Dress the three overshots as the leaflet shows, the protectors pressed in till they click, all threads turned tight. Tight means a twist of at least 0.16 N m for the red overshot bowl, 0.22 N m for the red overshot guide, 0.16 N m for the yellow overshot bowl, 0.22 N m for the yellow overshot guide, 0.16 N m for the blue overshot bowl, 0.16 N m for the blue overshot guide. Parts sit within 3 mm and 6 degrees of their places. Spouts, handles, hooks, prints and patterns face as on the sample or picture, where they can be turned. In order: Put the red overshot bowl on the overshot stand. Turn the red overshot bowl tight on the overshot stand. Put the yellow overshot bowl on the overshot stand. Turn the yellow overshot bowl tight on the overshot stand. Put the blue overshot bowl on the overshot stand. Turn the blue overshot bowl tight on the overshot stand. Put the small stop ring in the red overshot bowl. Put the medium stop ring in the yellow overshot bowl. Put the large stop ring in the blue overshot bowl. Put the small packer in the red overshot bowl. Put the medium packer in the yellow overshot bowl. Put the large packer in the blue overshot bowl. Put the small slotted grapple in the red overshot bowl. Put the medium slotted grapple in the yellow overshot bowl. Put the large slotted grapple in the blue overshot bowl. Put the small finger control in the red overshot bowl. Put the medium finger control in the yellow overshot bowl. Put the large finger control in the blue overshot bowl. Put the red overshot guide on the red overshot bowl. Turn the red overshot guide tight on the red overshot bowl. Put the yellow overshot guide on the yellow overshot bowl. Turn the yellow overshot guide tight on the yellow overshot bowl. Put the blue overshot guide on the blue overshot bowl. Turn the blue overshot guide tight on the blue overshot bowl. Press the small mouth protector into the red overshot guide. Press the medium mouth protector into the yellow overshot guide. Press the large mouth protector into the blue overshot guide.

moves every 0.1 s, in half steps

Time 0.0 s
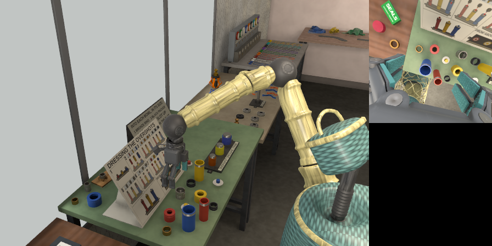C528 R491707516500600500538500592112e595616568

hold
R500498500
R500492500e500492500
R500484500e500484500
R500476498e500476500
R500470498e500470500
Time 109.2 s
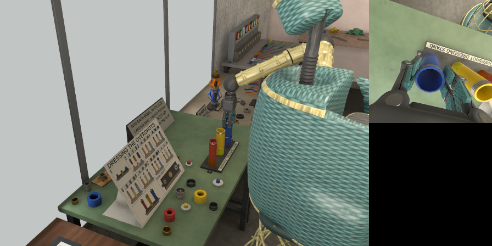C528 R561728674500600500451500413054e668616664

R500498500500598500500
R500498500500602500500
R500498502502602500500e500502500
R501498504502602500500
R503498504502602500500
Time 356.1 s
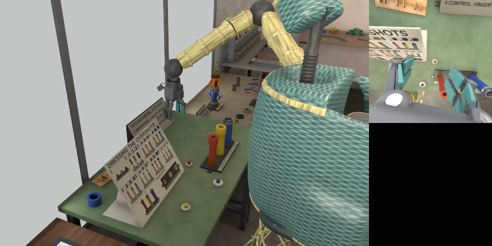C528 R484688618501600500558500582081e586576654

R407478452500442502500e420514476
R407486452500440502500e418518475
R407496450500440500500e413524472
R404500447500440500500e412528468
R406500445500442502500e416530465
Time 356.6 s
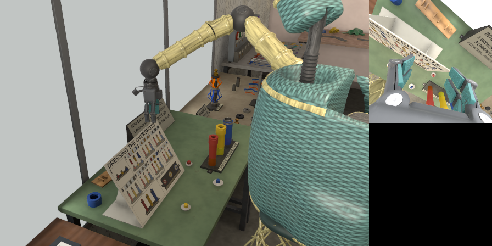C528 R459684605501600500505500600081e562582647

R408500444498444502500e420530462
R410500444500448502500e419532458
R412504441500460502500e420530452
R413512441500472502500e421530448
R422534444500484500500e425536449
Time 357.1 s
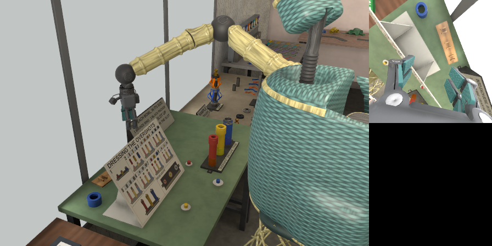C528 R435686589501600500464500593081e540590634

R431556450e429544450
R440574454e434552453
R447580457e441556456
R449584455e445560456
R451584454e446560451
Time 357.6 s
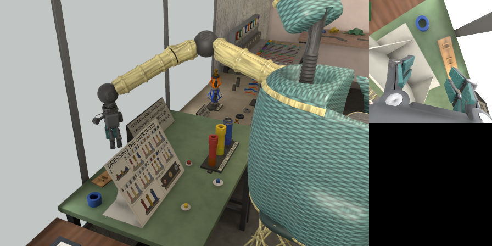C528 R418704576501600499461501592081e522605621

R452586452e449560449
R454584452e451564446
R456586451e455566443
R458586449e456568439
R461586446e459566436
